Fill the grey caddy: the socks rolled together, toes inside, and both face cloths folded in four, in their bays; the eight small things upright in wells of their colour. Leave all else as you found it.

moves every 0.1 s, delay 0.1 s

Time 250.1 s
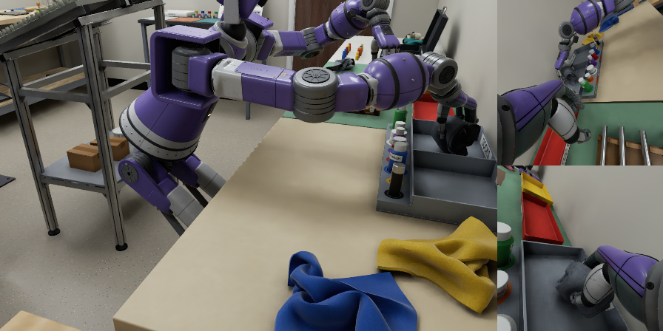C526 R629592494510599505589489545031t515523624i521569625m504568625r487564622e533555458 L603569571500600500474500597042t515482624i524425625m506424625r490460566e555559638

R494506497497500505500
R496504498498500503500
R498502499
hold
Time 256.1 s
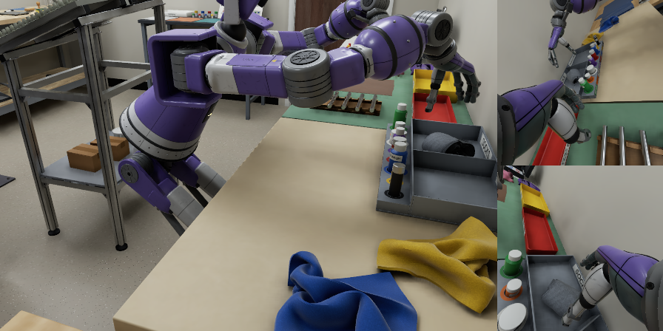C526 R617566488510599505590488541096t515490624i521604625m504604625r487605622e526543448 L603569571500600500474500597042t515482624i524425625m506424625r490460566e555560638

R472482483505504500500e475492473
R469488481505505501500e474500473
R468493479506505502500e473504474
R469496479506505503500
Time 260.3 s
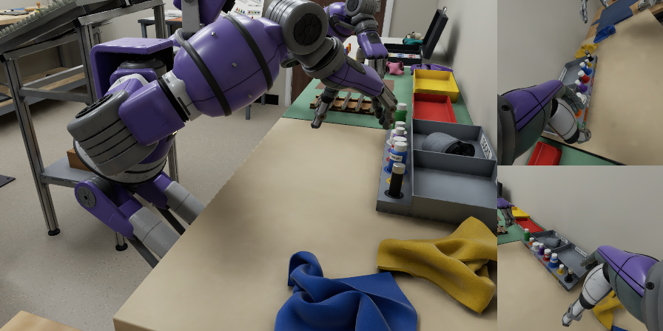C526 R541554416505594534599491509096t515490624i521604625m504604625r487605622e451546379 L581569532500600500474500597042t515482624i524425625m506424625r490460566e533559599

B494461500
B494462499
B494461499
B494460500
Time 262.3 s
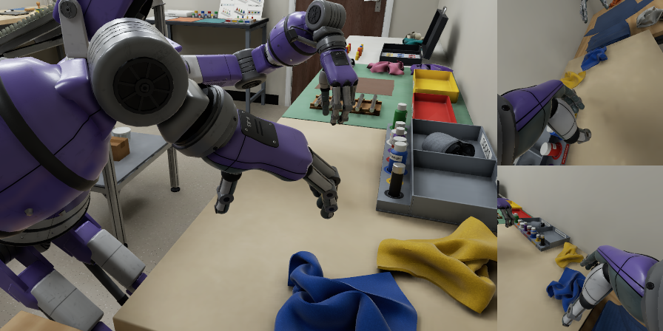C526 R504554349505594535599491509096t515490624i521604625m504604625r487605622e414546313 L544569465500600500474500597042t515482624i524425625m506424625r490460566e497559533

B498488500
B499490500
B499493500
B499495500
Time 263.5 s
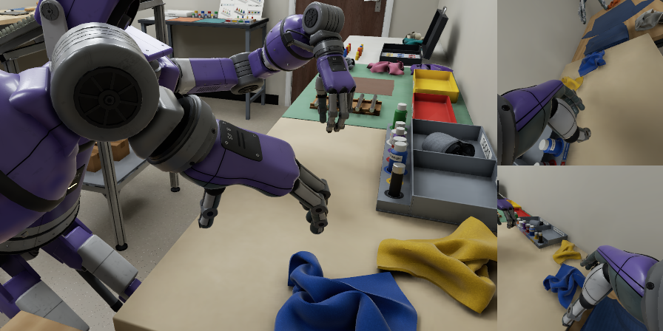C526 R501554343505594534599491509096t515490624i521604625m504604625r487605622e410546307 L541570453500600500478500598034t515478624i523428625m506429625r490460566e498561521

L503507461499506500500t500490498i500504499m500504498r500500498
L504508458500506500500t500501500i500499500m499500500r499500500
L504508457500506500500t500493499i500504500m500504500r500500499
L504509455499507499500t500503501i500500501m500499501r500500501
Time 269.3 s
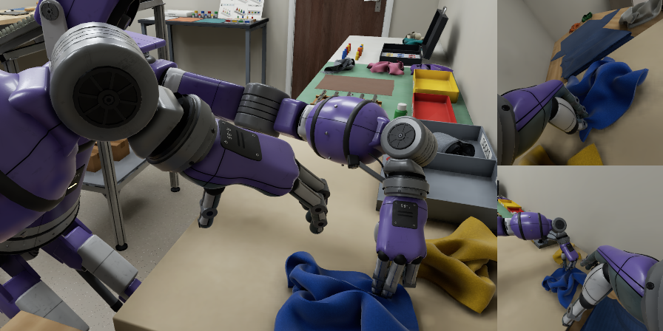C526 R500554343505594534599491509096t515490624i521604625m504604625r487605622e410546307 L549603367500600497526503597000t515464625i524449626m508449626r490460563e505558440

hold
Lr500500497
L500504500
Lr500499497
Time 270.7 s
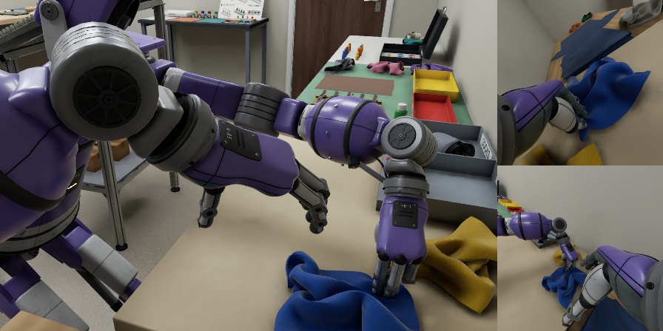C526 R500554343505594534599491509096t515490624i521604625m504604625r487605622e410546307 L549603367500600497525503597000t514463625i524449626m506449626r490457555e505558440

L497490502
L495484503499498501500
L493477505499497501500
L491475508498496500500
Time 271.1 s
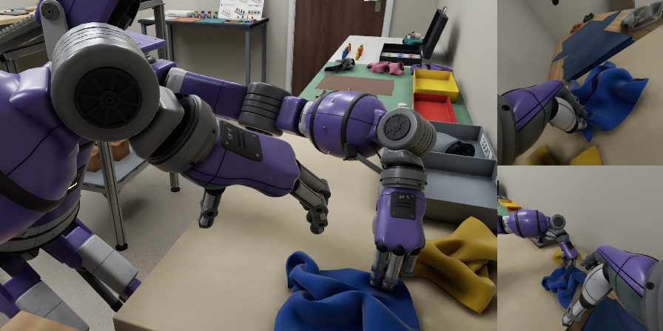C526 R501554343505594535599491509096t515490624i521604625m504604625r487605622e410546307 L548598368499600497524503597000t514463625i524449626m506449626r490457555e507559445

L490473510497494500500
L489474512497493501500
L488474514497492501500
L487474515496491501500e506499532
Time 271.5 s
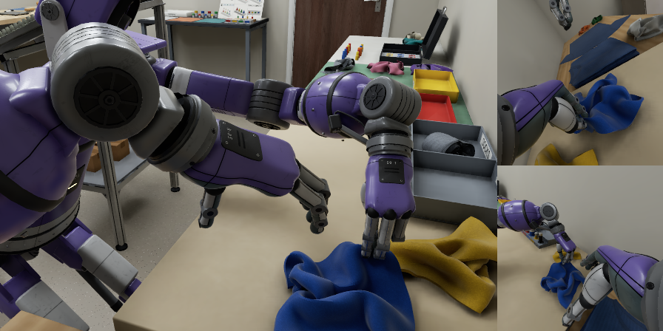C526 R501554343505594535599491509096t515490624i521604625m504604625r487605622e410546307 L543586372500600493515507599000t514463625i524449626m506449626r490457555e511560457

L487474515496491501500
L487475515496491501500
L488475515496491501500
L488474516496491500500
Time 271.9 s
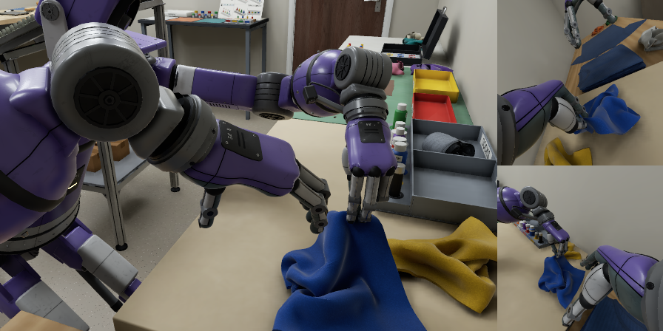C526 R501554343505594535599491509096t515490624i521604625m504604625r487605622e410546307 L537574379501599487499513599000t513463625i524449626m506449626r490457555e513559473

L488474516496491500500
L489475515496491500500
L490474516496492500500
L492474517496492500500
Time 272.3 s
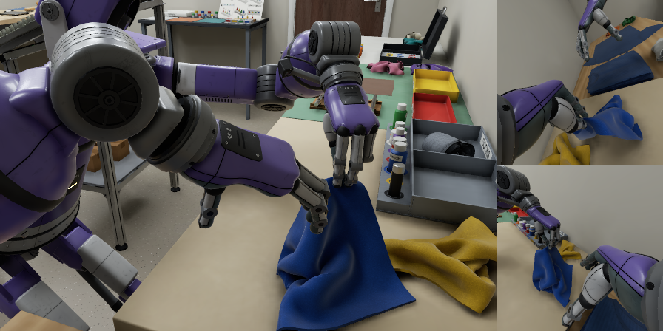C526 R501554343505594535599491509096t515490624i521604625m504604625r487605622e410546307 L532562386504598481485520597000t513462625i524449626m506449626r490457555e513556482

L493474518496491499500e498489520
L495474518496491499500e498488519
L496474518495491499500e497489519
L497475518496491499500
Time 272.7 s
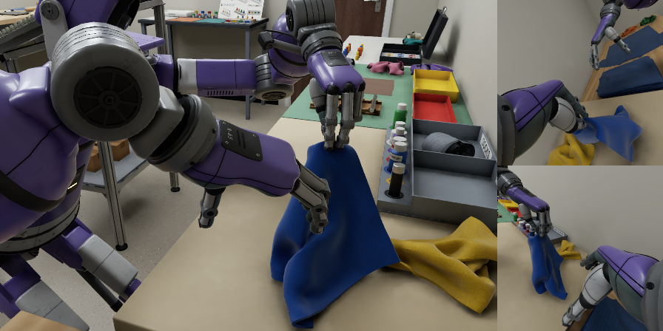C526 R501554343505594535599491509096t515490624i521604625m504604625r487605622e410546307 L530552393508597476474526593000t513462625i524449626m506449626r490457555e513553488

L497473520496490498500
L497475519496491498500
L497474519495491498500
L497475518496491499500
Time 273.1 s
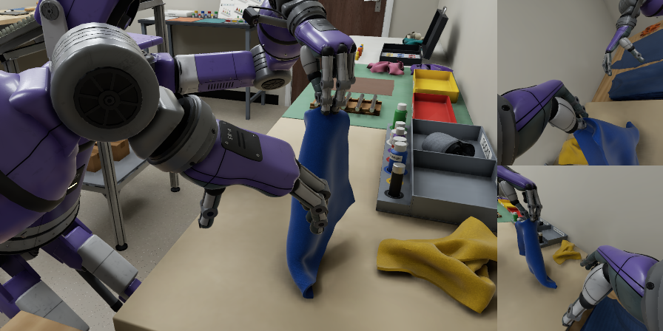C526 R501554343505594535599491509096t515490624i521604625m504604625r487605622e410546307 L529540401514594471462533587000t513462625i524449626m506449626r490457555e511548496

L497476517496492499500
L498478516496492498500
L498482514497493498500
L498486511498495499500
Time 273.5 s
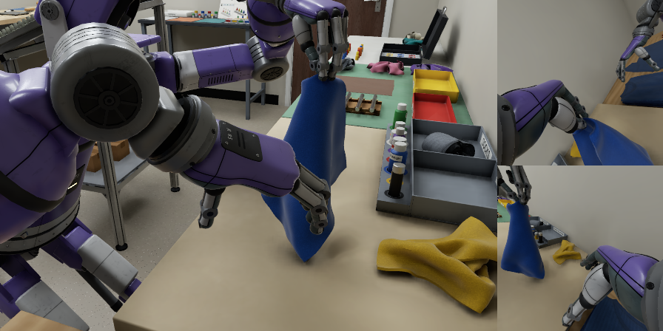C526 R501554343505594535599491509096t515490624i521604625m504604625r487605622e410546307 L528529409522592466451540577000t513462625i524449626m506449626r490457555e509543502

L499490507499496500500
L500493505499497500500
hold
hold
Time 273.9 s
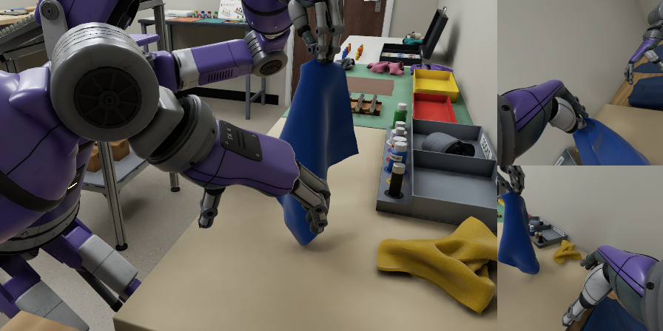C526 R501554343505594535599491509096t515490624i521604625m504604625r487605622e410546307 L527525412524591466447542574000t513462625i524449626m506449626r490457555e508541503

hold
hold
hold
hold
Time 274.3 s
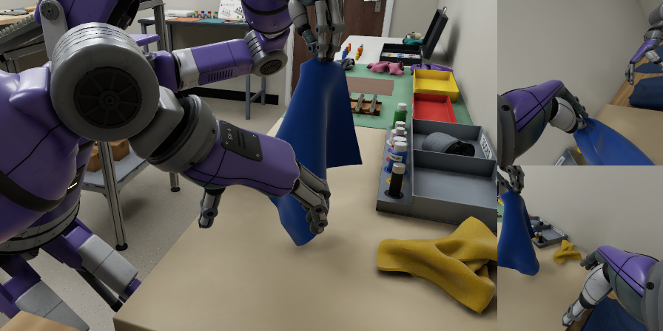C526 R501554343505594534599491509096t515490624i521604625m504604625r487605622e410546307 L527525412524591466447542574000t513462625i524449626m506449626r490457555e508541503

hold
hold
hold
hold
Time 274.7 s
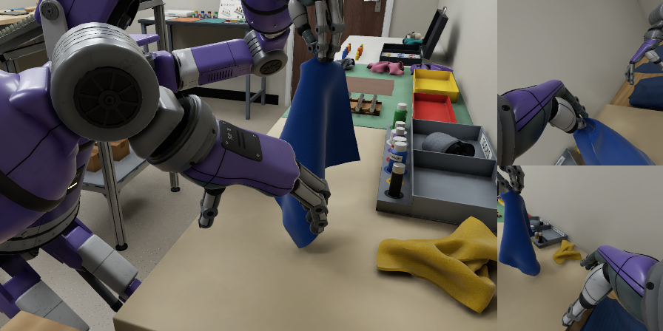C526 R501554343505594534599491509096t515490624i521604625m504604625r487605622e410546307 L527525412524591466447542574000t513462625i524449626m506449626r490457555e508541503

hold
hold
hold
hold
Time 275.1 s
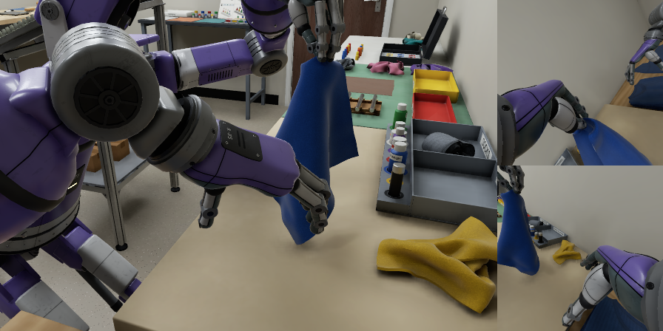C526 R501554343505594534599491509096t515490624i521604625m504604625r487605622e410546307 L527525412524591466447542574000t513462625i524449626m506449626r490457555e508541503

hold
hold
hold
hold
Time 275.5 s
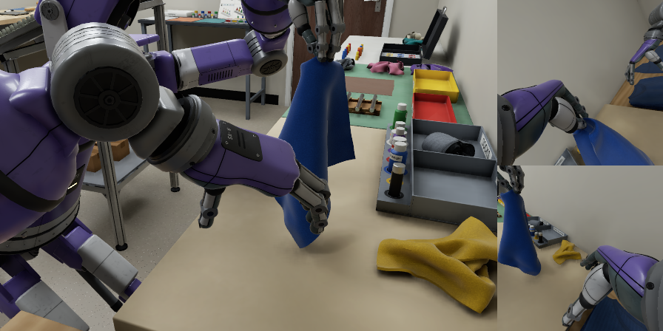C526 R501554343505594534599491509096t515490624i521604625m504604625r487605622e410546307 L527525412524591466447542574000t513462625i524449626m506449626r490457555e508541503

hold
hold
hold
hold
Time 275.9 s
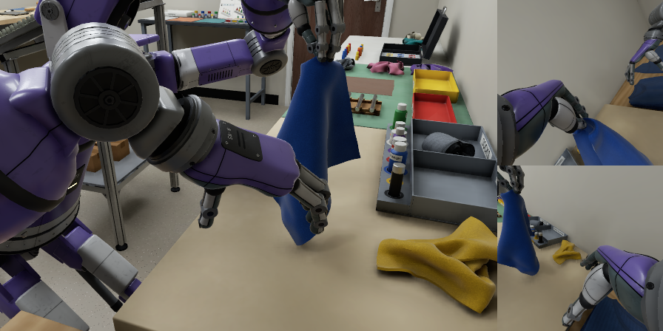C526 R501554343505594534599491509096t515490624i521604625m504604625r487605622e410546307 L527525412524591466447542574000t513462625i524449626m506449626r490457555e508541503

hold
hold
hold
hold
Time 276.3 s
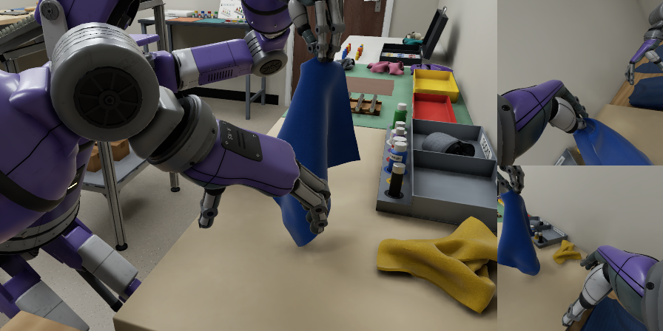C526 R501554343505594534599491509096t515490624i521604625m504604625r487605622e410546307 L527525412524591466447542574000t513462625i524449626m506449626r490457555e508541503

hold
hold
hold
hold
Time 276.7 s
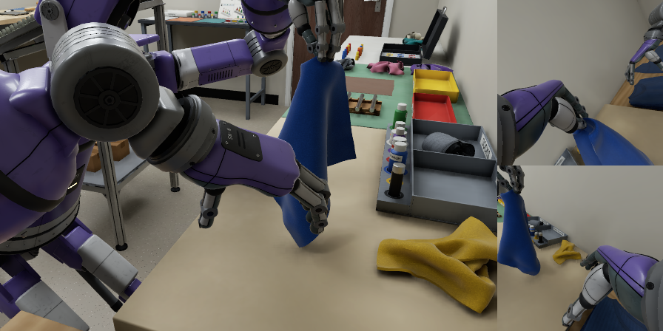C526 R501554343505594534599491509096t515490624i521604625m504604625r487605622e410546307 L527525412524591466447542574000t513462625i524449626m506449626r490457555e508541503

hold
hold
hold
hold
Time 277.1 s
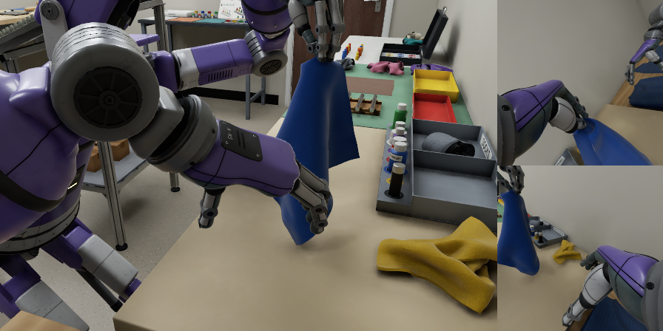C526 R501554343505594534599491509096t515490624i521604625m504604625r487605622e410546307 L527525412524591466447542574000t513462625i524449626m506449626r490457555e508541503

hold
hold
hold
hold
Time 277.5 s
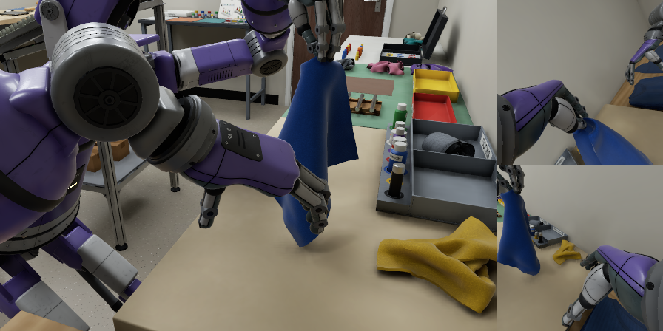C526 R501554343505594534599491509096t515490624i521604625m504604625r487605622e410546307 L527525412524591466447542574000t513462625i524449626m506449626r490457555e508541503

hold
hold
hold
hold
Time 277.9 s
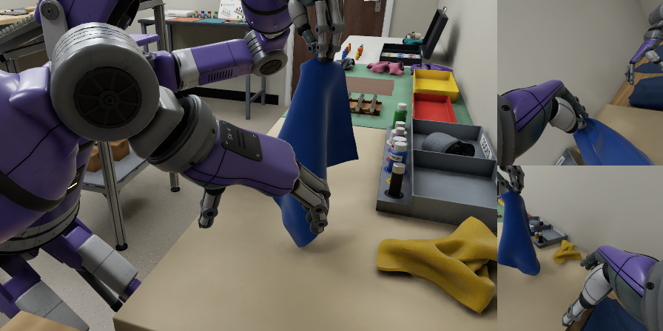C526 R501554343505594534599491509096t515490624i521604625m504604625r487605622e410546307 L527525412524591466447542574000t513462625i524449626m506449626r490457555e508541503

hold
hold
hold
hold
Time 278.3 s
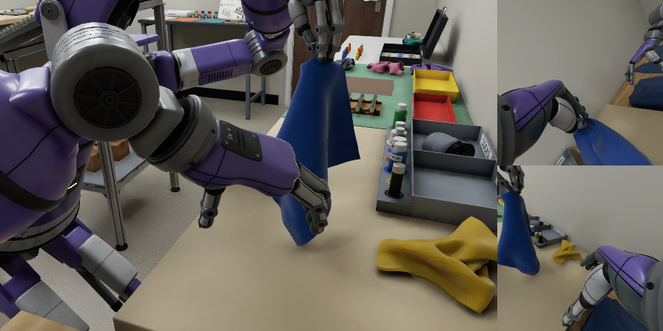C526 R501554343505594534599491509096t515490624i521604625m504604625r487605622e410546307 L527525412524591466447542574000t513462625i524449626m506449626r490457555e508541503

hold
hold
hold
hold
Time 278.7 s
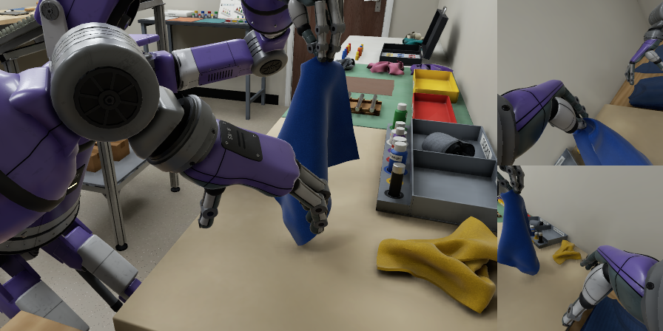C526 R501554343505594534599491509096t515490624i521604625m504604625r487605622e410546307 L527525412524591466447542574000t513462625i524449626m506449626r490457555e508541503

hold
hold
hold
hold
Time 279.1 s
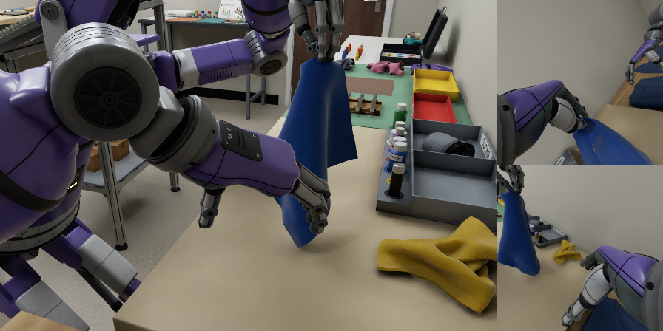C526 R501554343505594534599491509096t515490624i521604625m504604625r487605622e410546307 L527525412524591466447542574000t513462625i524449626m506449626r490457555e508541503

hold
hold
hold
hold
hold
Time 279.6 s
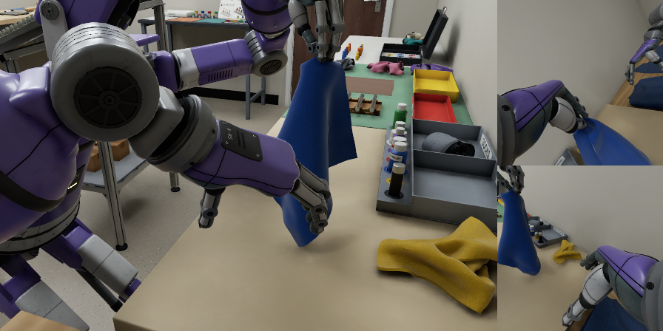C526 R501554343505594534599491509096t515490624i521604625m504604625r487605622e410546307 L527525412524591466447542574000t513462625i524449626m506449626r490457555e508541503

hold
hold
hold
hold
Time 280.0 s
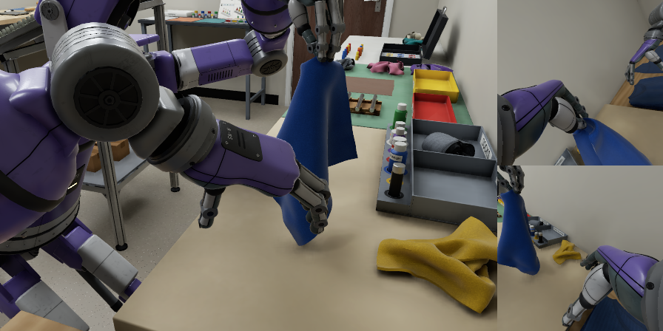C526 R501554343505594534599491509096t515490624i521604625m504604625r487605622e410546307 L527525412524591466447542574000t513462625i524449626m506449626r490457555e508541503

hold
hold
hold
hold
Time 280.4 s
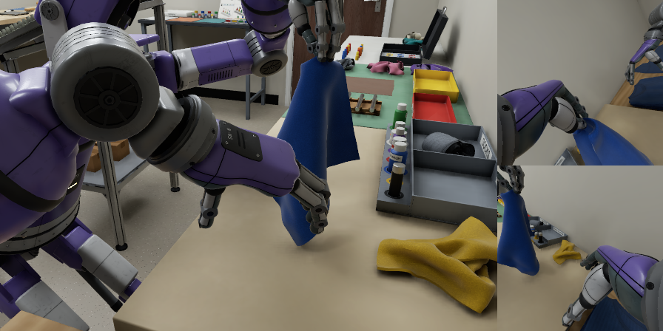C526 R501554343505594534599491509096t515490624i521604625m504604625r487605622e410546307 L527525412524591466447542574000t513462625i524449626m506449626r490457555e508541503

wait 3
L499500500500501500500
L499499501500502500500
L500499501500504500500
L500500501500506500500
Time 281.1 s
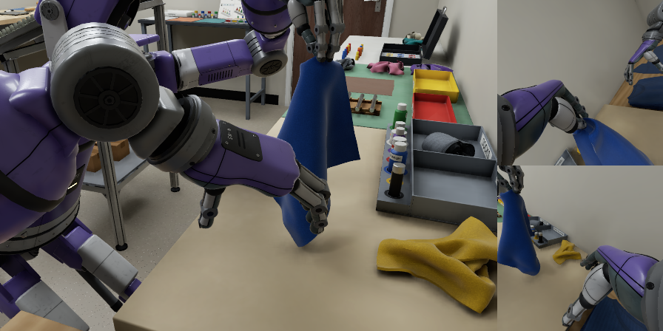C526 R501554343505594534599491509096t515490624i521604625m504604625r487605622e410546307 L527524413523591465449542575000t513462625i524449626m506449626r490457555e508542503

L499500502500507500500
L499499503500508500500
L499499503500510500500
L499499503500511500500
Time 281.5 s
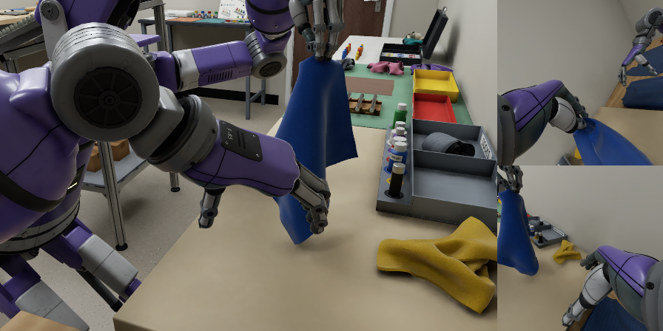C526 R501554343505594534599491509096t515490624i521604625m504604625r487605622e410546307 L527524413519591463458542581000t513462625i524449626m506449626r490457555e508544504

L499499503500512500500
L498499503500512500500
L498499503500512500500
L499499503500512500500
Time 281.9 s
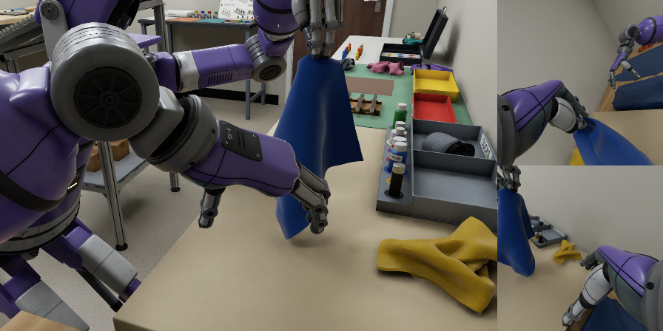C526 R501554343505594534599491509096t515490624i521604625m504604625r487605622e410546307 L526524414513591460472542586000t513462625i524449626m506449626r490457555e508546504

L499499503500513500500
L499499503500513500500
L499499502500512501500e502500495
L498499502500512501500
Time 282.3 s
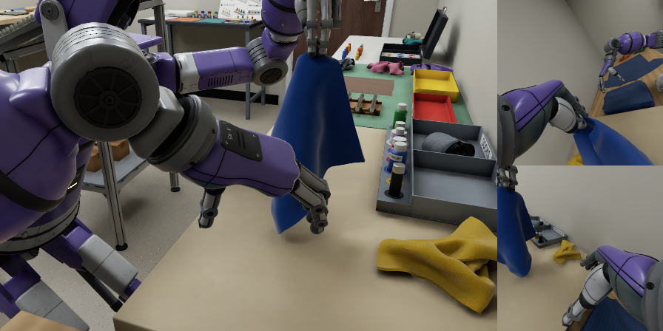C526 R501554343505594534599491509096t515490624i521604625m504604625r487605622e410546307 L525523416506591458489542590000t513462625i524449626m506449626r490457555e509547502

L498499503500512500500
L499499503500513500500
L499499503500513500500
L499499503500512500500
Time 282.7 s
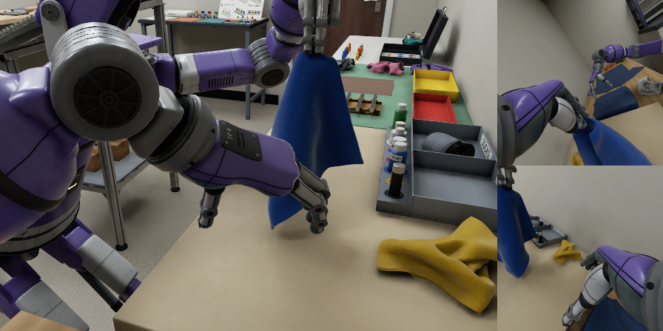C526 R500554343505594534599491509096t515490624i521604625m504604625r487605622e410546307 L524523417497591458506542590000t514462625i524449626m506449626r490457555e510548499

L498499503500512500500
L498499502500512500500
L499499502501512500500
L499499503501512500500
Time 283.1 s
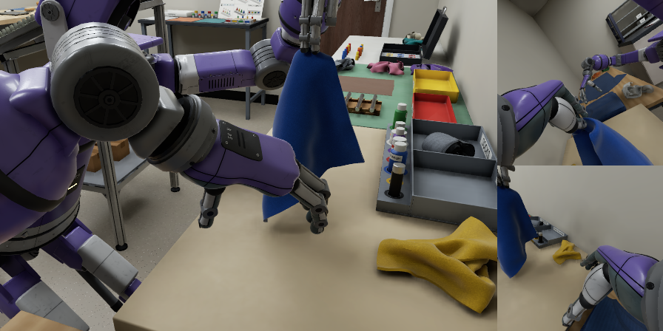C526 R501554343505594534599491509096t515490624i521604625m504604625r487605622e410546307 L523522418489590459523543587000t514462625i524449626m506449626r490457555e511548494

L498498503500513500500
L498498502500512500500
L499499502500512500500
L499499502500511500500
